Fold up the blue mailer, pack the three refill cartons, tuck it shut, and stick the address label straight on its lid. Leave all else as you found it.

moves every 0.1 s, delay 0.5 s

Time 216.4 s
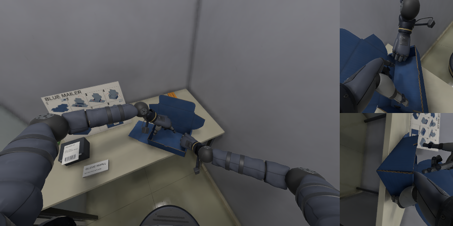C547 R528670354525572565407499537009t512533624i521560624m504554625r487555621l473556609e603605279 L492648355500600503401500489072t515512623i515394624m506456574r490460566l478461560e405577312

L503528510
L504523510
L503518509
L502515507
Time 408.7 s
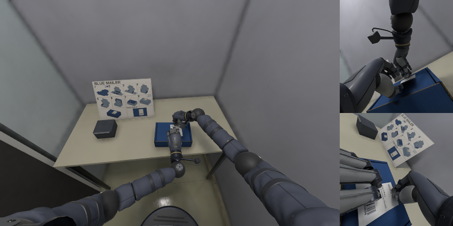C547 R510664383489599510427486567000t516545623i521552626m504549625r488551622l472553609e569609294 L509657359499558581509581442026t515476624i521436625m504435626r487435622l472433609e443631268

L463492500493507502500
L462492501493507502500e451488498
L461492501492508502500t500499500e450483501
L461492501492508502500e451480501
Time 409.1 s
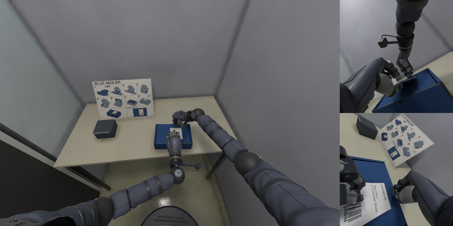C547 R510664384489599510427486567000t515545623i521552626m504549625r488551622l472553609e569609295 L508654352500559581508580441023t515473624i521435625m504435626r487435622l472433609e438632263

L461493501493507502500e453476501
L461493502493507502500
L461492502492508503500
L464492501492508502500
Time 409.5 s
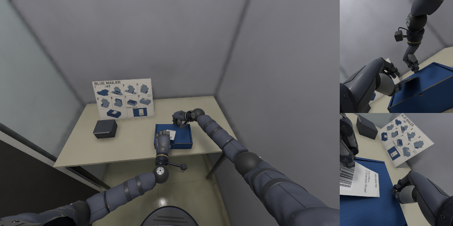C547 R510664383489599510427486567000t515545623i521552626m504549625r488551622l472553609e569609294 L493651350506567574499574433021t515471624i521435625m504435626r487435622l472433609e419629261

L471494501494506501500t500501500
L479496501496504501500
L489498501t500501501
hold
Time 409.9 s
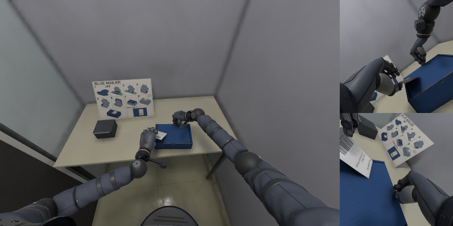C547 R510664383489599510427486567000t515545623i521552626m504549625r488551622l472553609e569609294 L476648350512576565488566425021t515471624i521435625m504435626r487435622l472433609e397619261

hold
hold
hold
Lt501500499
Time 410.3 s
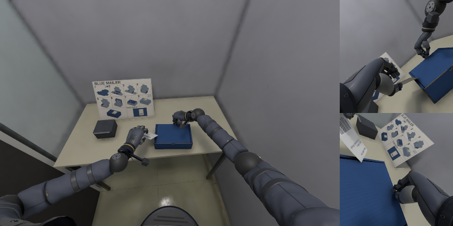C547 R510664383489599510427486567000t515545623i521552626m504549625r488551622l472553609e569609294 L464645349515581556479558421021t515471624i521435625m504435626r487435622l472433609e383606261

L500502502
L500502503
hold
hold
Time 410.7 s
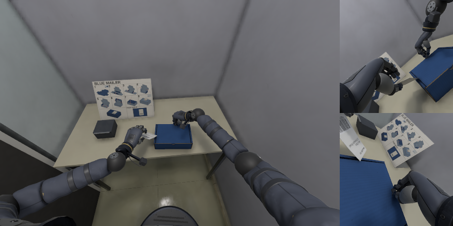C547 R510664383489599510427486567000t515545623i521552626m504549625r488551622l472553609e569609294 L463645349515582556479558421022t515472625i521435625m504435626r487435622l472433609e382605261

hold
L500501501t499500500
R502506500 L500500501
R502504500 L500499501500499500500
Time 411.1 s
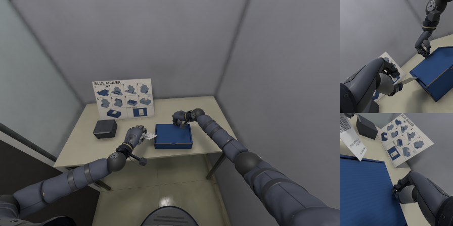C547 R510664383489599510427486567000t515545623i521552626m504549625r488551622l472553609e569609294 L462645350515582556479558421022t516472624i521435625m504435626r487435622l472433609e382606261

R502501500 L500496501502497500500
R503497500 L501494500503496500500
R506492500500498500500 L501493500504495500500e505505499
R511489500501495501500 L501492499505494499500
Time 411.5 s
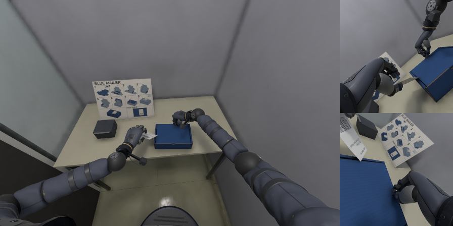C547 R510664383489599510427486567000t515545623i521552626m504549625r488551622l472553609e569609294 L462645350515582556479558421022t515472624i521435625m504435626r487435622l472433609e383606261

R518489501501492502500 L505493500505494499500
R526491501501489502500 L510495501504495500500t500499501
R531491502501487502500 L515496504504495500500
R534492502501486502500 L520498505503495499500
